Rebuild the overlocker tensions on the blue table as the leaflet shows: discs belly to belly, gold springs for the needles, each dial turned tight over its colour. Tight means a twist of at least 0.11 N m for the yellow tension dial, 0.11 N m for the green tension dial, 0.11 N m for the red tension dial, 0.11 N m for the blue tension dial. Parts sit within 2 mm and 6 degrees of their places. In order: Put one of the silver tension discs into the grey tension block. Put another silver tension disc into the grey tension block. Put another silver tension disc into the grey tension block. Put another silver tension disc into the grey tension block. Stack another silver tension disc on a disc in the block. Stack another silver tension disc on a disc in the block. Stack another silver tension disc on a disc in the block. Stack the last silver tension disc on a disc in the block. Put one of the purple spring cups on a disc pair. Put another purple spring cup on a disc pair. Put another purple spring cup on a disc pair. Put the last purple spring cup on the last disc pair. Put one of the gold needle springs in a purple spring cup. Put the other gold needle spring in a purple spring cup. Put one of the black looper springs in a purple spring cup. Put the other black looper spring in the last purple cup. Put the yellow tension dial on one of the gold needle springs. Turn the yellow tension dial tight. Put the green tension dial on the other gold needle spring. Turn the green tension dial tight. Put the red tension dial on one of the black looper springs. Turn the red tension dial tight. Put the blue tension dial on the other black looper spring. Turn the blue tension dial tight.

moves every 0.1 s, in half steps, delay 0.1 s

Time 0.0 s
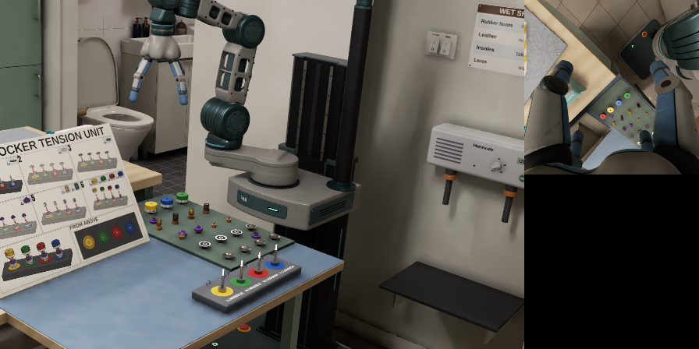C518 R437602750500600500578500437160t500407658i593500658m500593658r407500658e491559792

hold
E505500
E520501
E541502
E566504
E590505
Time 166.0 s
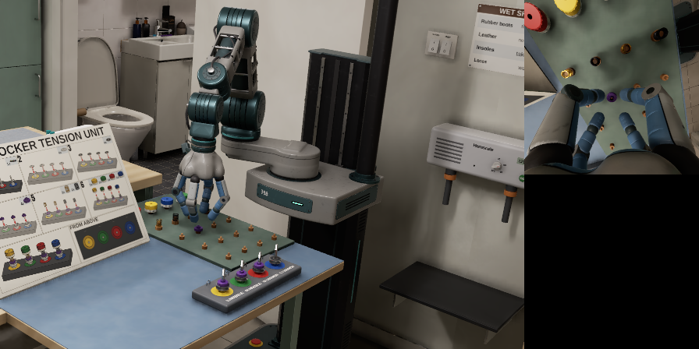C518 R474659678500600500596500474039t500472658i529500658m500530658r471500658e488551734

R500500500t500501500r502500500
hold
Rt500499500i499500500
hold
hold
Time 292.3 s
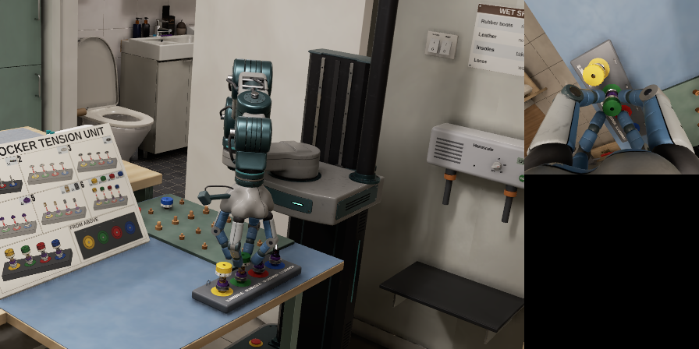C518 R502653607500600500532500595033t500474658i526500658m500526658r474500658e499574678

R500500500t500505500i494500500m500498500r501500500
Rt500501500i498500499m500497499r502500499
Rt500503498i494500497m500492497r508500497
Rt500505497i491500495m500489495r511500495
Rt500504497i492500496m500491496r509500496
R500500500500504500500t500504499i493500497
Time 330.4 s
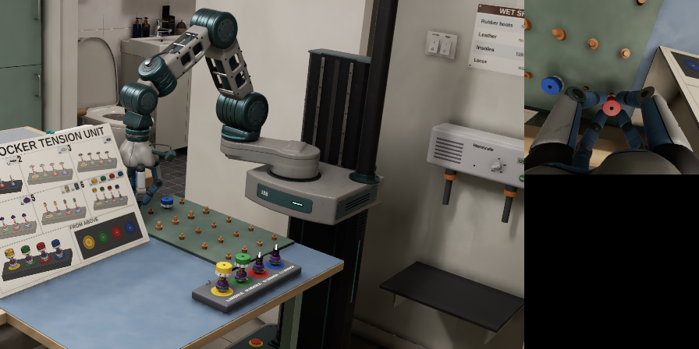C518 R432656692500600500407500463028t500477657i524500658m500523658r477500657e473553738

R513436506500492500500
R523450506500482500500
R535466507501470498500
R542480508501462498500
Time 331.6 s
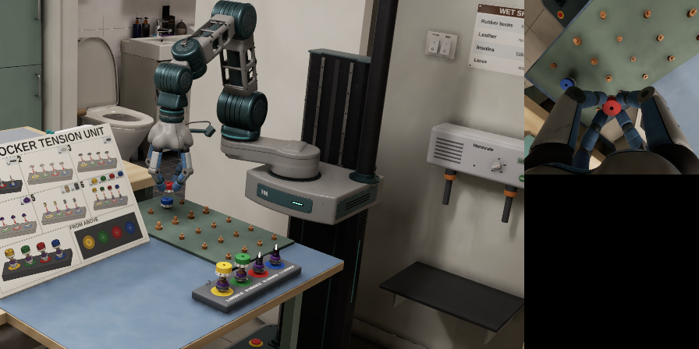C518 R455644685500600500453500412028t500477657i523500658m500523657r477500657e485547742

R535500459500462500500
R535500459500462500500
R537500460500462500500
R537500460500462500500
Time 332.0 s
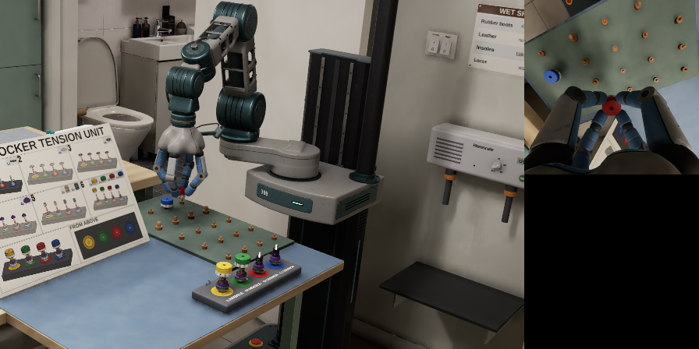C518 R462644676500600500479500402028t500477657i523500658m500523657r477500657e486548737

R534500461498460499500
R534500461498460499500
R534500461500462500500
R535498459500462500500
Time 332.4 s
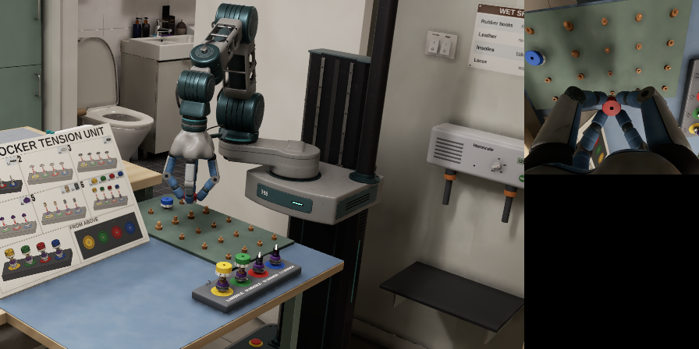C518 R470644668500600500508500400028t500477657i524500658m500523657r477500657e487549731

R534500458500460500500
R526500467500470500500
R514500483500486500500i492500496r507500497
hold
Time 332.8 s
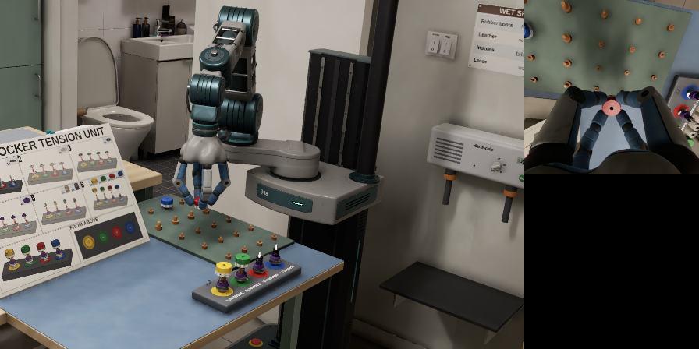C518 R475644662500600500528500404028t500477657i523500658m500523657r477500657e488549726

hold
hold
R514500486500484500500
R528500468500468500500
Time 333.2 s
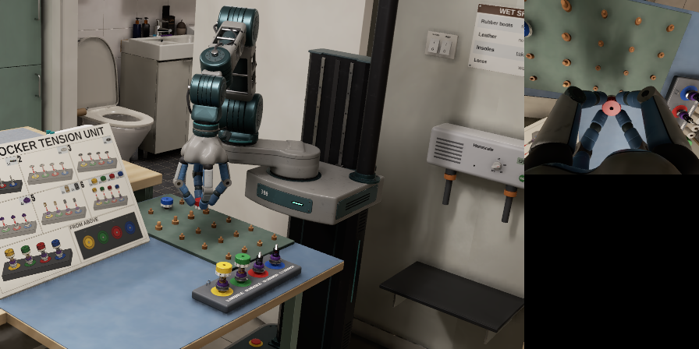C518 R476644661500600500532500405028t500477657i523500657m500523657r477500657e488549725

R535500456500460500500
R535498456500460500500e508514471
R534500461500460500500
R534500461497460500500
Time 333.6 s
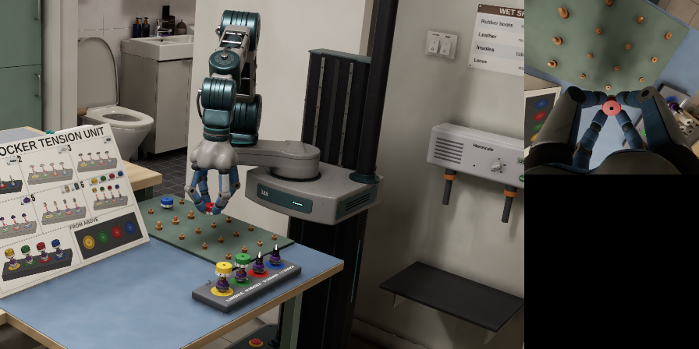C518 R483644653500600501558500418028t500477657i523500657m500523657r477500657e490552719

R534500458497462500500
R534500458500462500500
R532500459500462500500
R534500458500460500500
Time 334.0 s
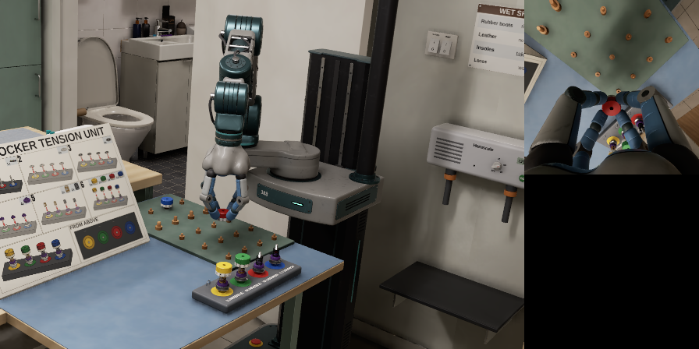C518 R491644644500600500578500438028t500477657i523500657m500523657r477500657e493554711

R532500459500460500500
R532500459500462500500
R534500458497462500500
R534500458497462500500
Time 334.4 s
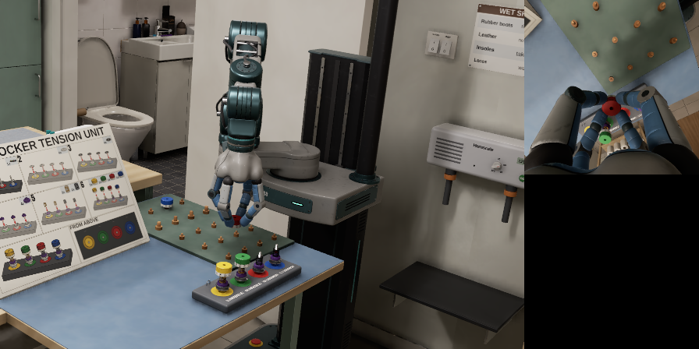C518 R498644635500600500593500462028t500477657i523500657m500523657r477500657e496556704

R534502461500462500500
R534502461500460500500
R534504458500460500500
R532506459500462500500
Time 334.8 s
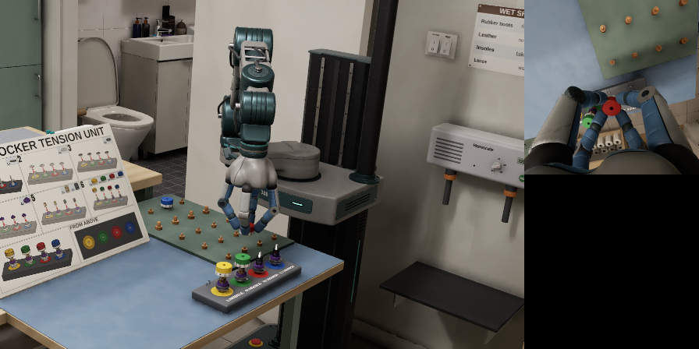C518 R505645627500600500600500490028t500477657i523500657m500523657r477500657e499559695

R531510461499464502500
R529512467497468500500
R519514479498480499500
R507516491500492500500
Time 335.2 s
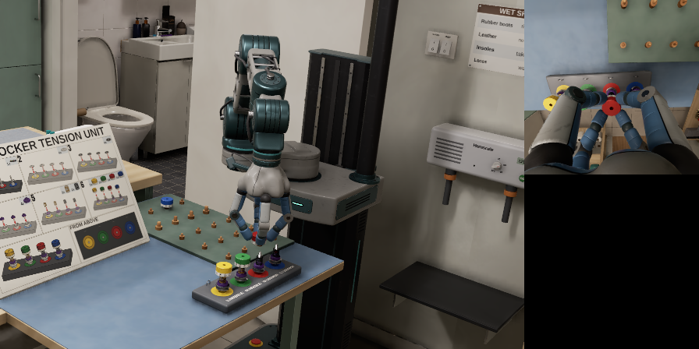C518 R511647620500600500599500512028t500477657i523500657m500523657r477500657e502562689

R502514497
R501508498
R500504500
hold
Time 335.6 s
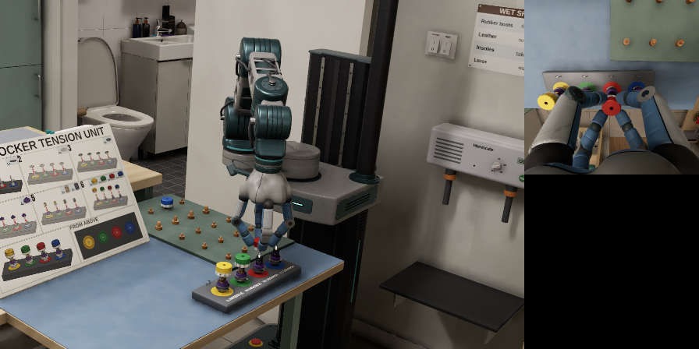C518 R511649620500600500599500513028t500477657i523500657m500523657r477500657e503563688

hold
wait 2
R500502500
R502506501
R500510503
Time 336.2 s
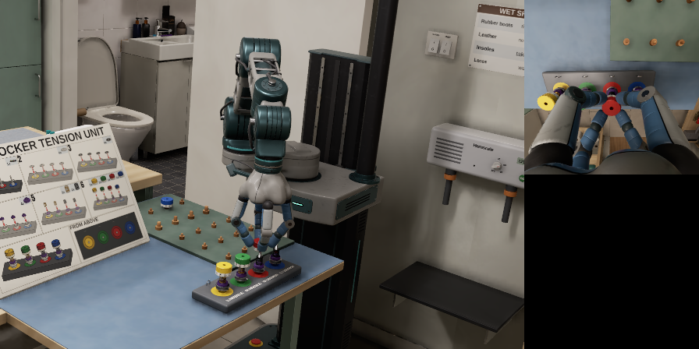C518 R511650620500600500599500513028t500477657i523500657m500523657r477500657e503563688

R499510502
R500508500
R500508500i492499496m499492497r508499497
hold
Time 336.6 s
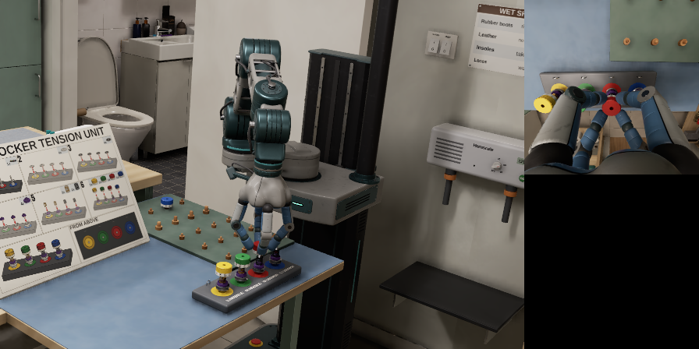C518 R511652620500600500599500513028t500477657i523500657m500523657r477500657e503563688

hold
hold
R500504500
R500506500
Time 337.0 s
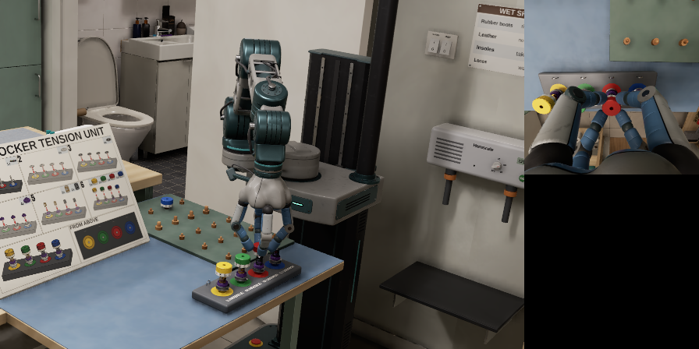C518 R511652620500600500599500513028t500477657i523500657m500523658r477500657e503563687

Ri492499497m499492497r508499497
Ri492499497m499492497r508499497
hold
hold
R499500502500524500500i491499496m499491496r509499496
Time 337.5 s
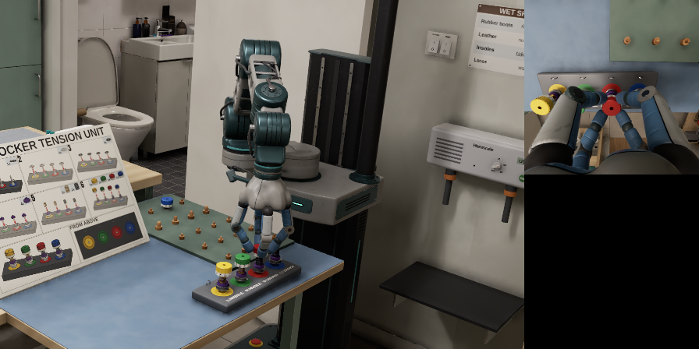C518 R511653620500600500599500513028t500477657i523500657m500523658r477500657e503564687

R499500502500552500500t500506498i491499496m499490496r509499496e498506503
R500500500500580500500i491499496m499490496r509499496
R499500502500600500500i491499496m499491496r509499496
R500500500500610500500i491499496m499490496r509499496
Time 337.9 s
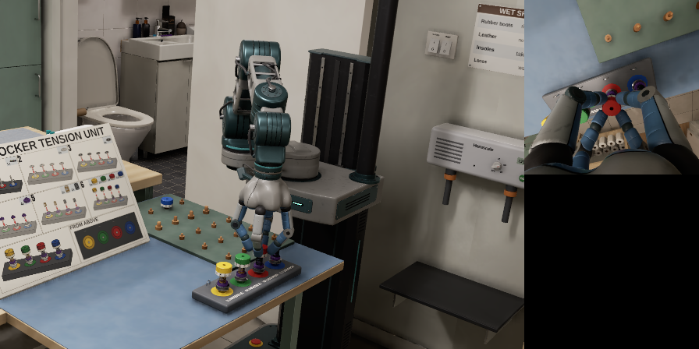C518 R511653620500600500592500461027t500477657i523500657m500523658r477500657e503564687

R500500500501612498500i491499496m499490496r509499496
R499500502501612498500i491499496m499490496r509499496
R500500500500612500500i491499496m499490496r509499496
R500500500500612500500i491499496m499490496r509499496
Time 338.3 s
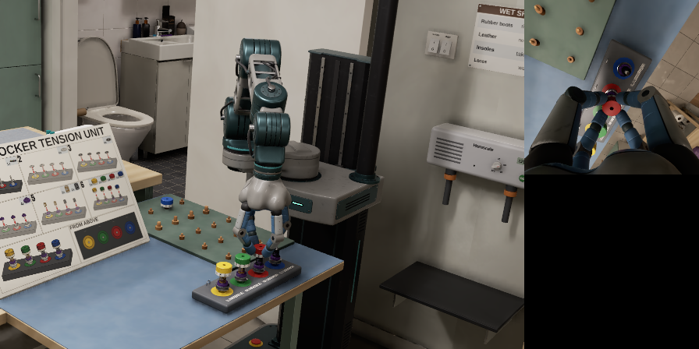C518 R511653620500600500536500407027t500477657i523500657m500523658r477500657e503563687

R499500502500612500500i491499496m499490496r509499496e499502502
R499500502500612500500i491499496m499490496r509499496
R499500502500612500500i491499496m499490496r509499496
R500500500500612500500m499490496
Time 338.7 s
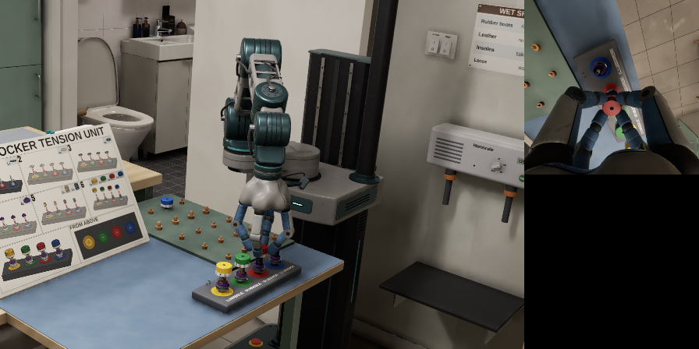C518 R511653620500600500457500410027t500477657i524500657m500523658r477500657e503562687

R500500500498612499500m499490496
R500500500498612499500m499490496
R500500500500612500500m499490496
R500500500500612500500m499490496e500502500
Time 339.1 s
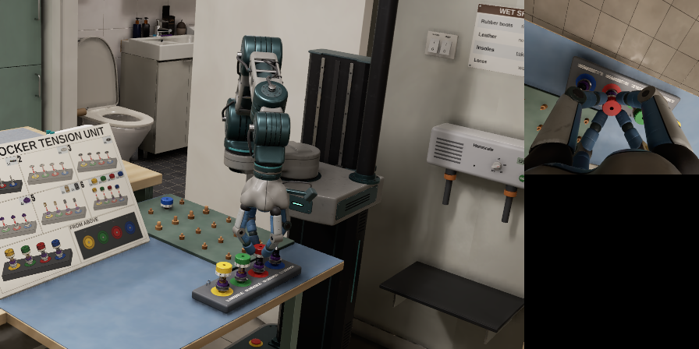C518 R511653620500600500405500469027t500477657i524500657m500523658r477500657e504561686

R500498500500612500500m499491496
R499498502500612500500m499490496
R500500500500612500500m499491496
R500500500500612500500m499491496
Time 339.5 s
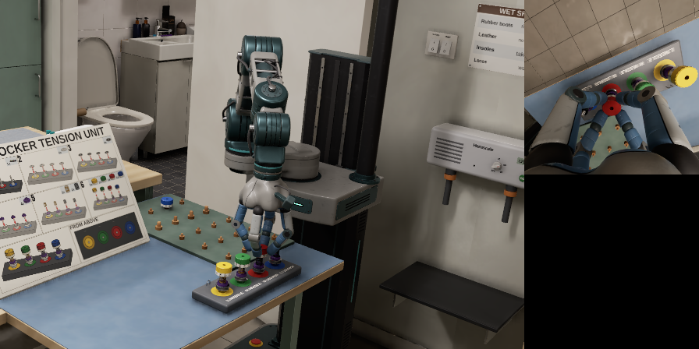C518 R511653620500600500412500547027t500477657i523500657m500523658r477500657e504561686

R500498500500608500500m499490496
R500498500500592500500m498491496
R500498500500570500500m498491496
R500498500500538500500m498491496
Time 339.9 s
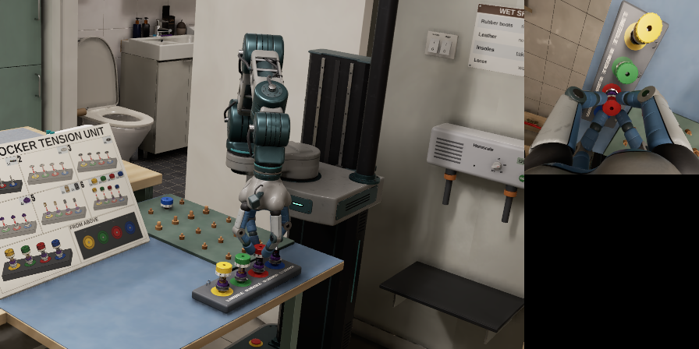C518 R511653620500600500460500592027t500477657i523500657m500523657r477500657e504560686

R500500500500514500500m498491496
Rm498490496
Rm498490496
Rm498490496
Rt500503499i495500498m499495498r505500498
Rt500499500i499500500m500501500r499500500
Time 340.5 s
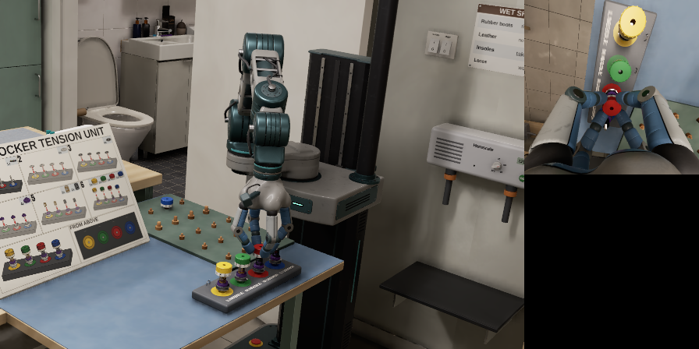C518 R511653620500600500466500594030t500475658i524500657m500525658r475500657e504560686

Rt500498500i502500500m500502500r498500500
Rt500496500i504500500m500504500r496500500
hold
Rt500497500m500503500
hold
Rr499500500
R499500502500488500500
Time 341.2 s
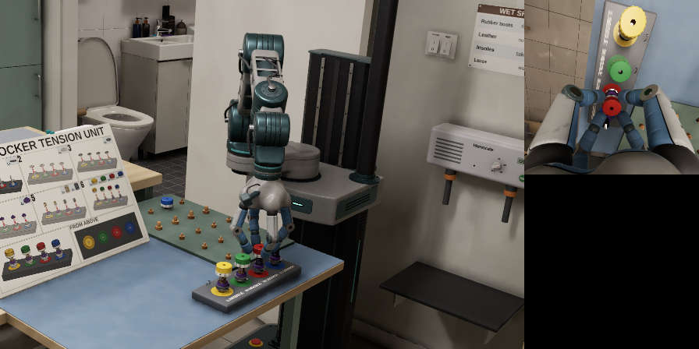C518 R511653620500600500466500594037t500472658i528500657m500528658r472500657e504560686

R499498502500464500500i501500500e495508503
R500498500500434500500
R500500500500408500500
R500502500500394500500
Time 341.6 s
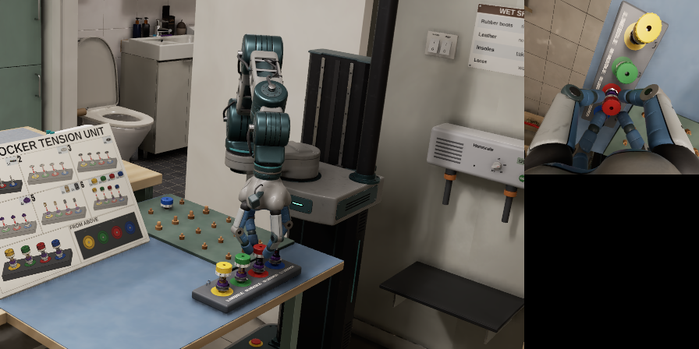C518 R511653620500600500437500577038t500472658i528500657m500528658r472500657e504561686

R500500500500390500500
R499498502498388499500
R500500500498388499500
R500500500500388500500
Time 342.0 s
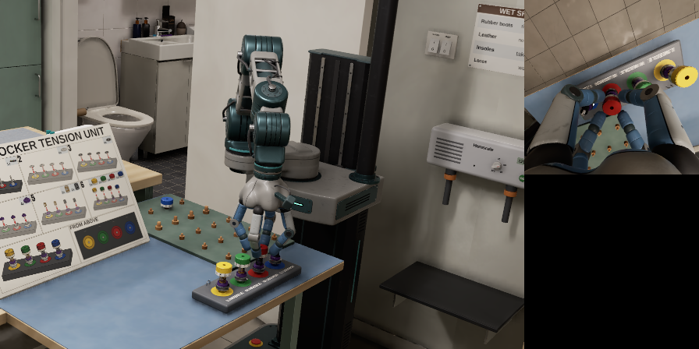C518 R511653620500600500400500508038t500472658i529500657m500528658r472500657e503561687

R500500500500388500500
R500500500500388500500e496508505
R500500500500388500500
R500500500500388500500
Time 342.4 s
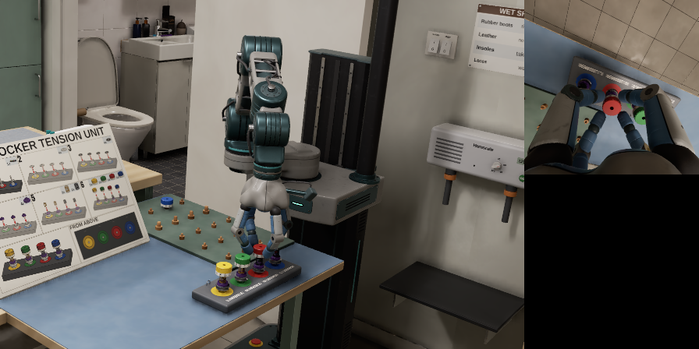C518 R511653620500600500425500434038t500471658i529500657m500528658r472500657e503562687

R500500500500388500500
R500500500500388500500
R500498500500388500500
R500500500500388500500
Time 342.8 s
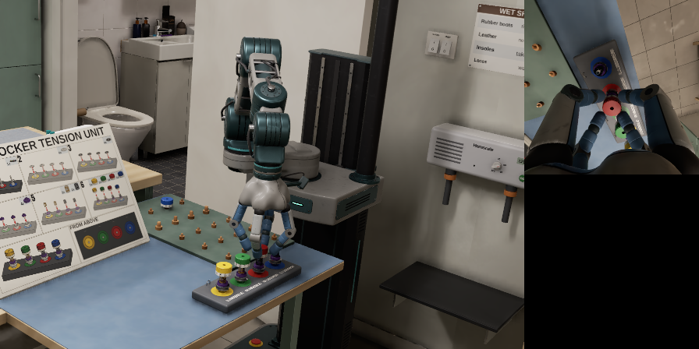C518 R511653620500600500497500400038t500471658i529500657m500528658r472500657e503562687

R500500500499388502500e499508504
R500500500499388502500
R500500500500388500500
R500500500500388500500
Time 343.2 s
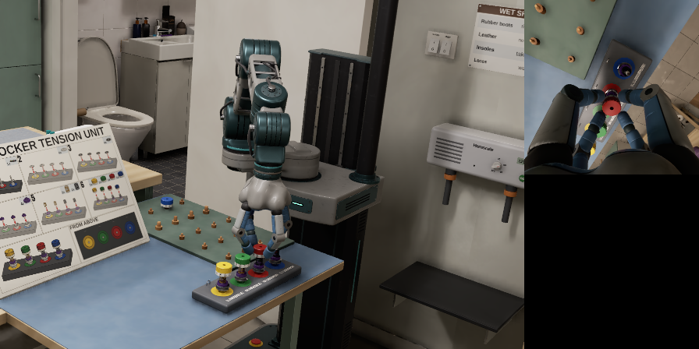C518 R511653620500600500570500429038t500471658i529500657m500528658r472500657e503563687

R500500500500388500500
R500500500500388500500
R500500500500388500500
R500500500500388500500e498506506
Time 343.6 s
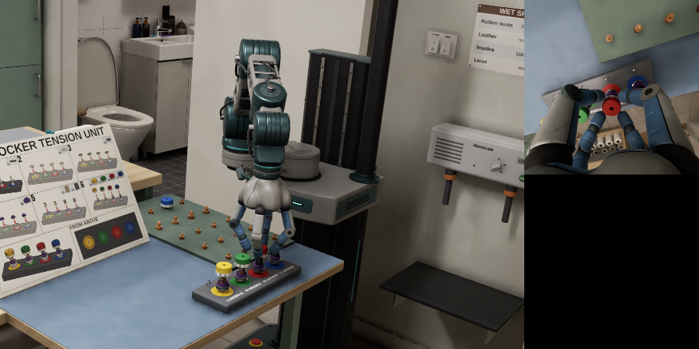C518 R511653620500600500600500502038t500472658i529500657m500528658r472500657e503564687

R502498501499388502500
R500500500499388502500
R500500500500388500500
R500500500500400500500
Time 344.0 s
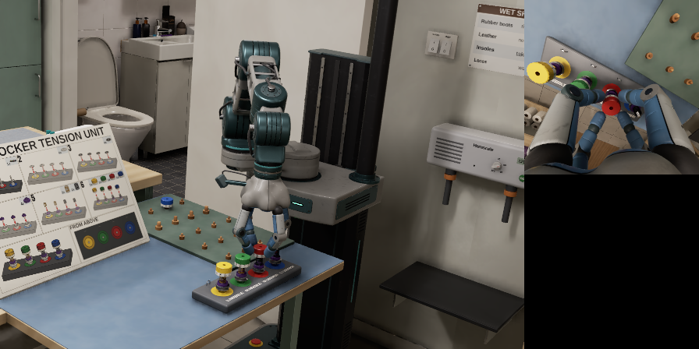C518 R511653620500600500567500574038t500471658i529500657m500528658r472500657e503564688

R500500500500420500500
R500500500500446500500
R500500500500474500500
hold
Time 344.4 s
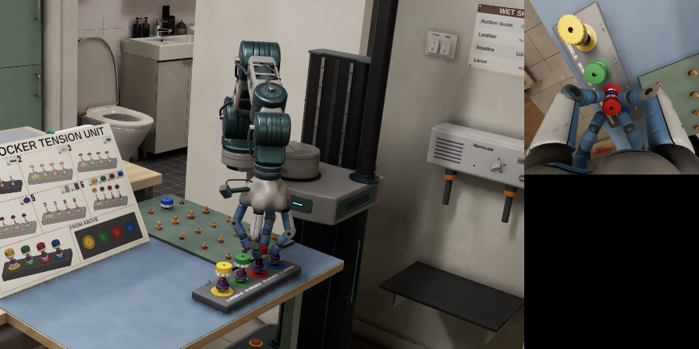C518 R511653620500600500522500597038t500471658i529500657m500528658r472500657e503564687

hold
hold
Rt500505500i496500500m500494500r505500500
R500502500500506500500
R500502500500526500500t500505500i496500500m500494500
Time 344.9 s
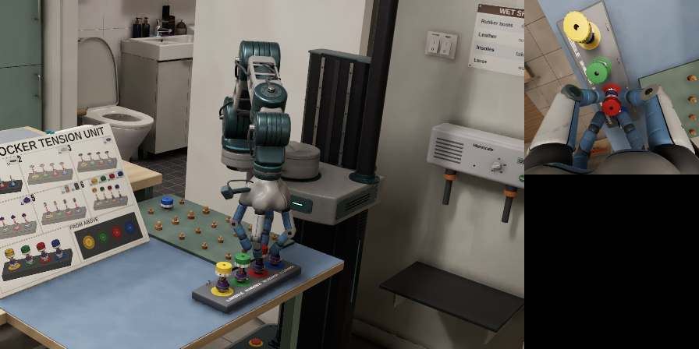C518 R511653620500600500522500598033t500474658i527500657m500526658r474500657e503564688

R500502500500550500500t500503500i496500500m500494500r505500500e498506506
R500500500500580500500t500500499i496500500m500499499r499500500
R499500502500600500500t500502499i499500500m500497499r501500500
R498500499500610500500t500505498i496500498m500493497r506500498
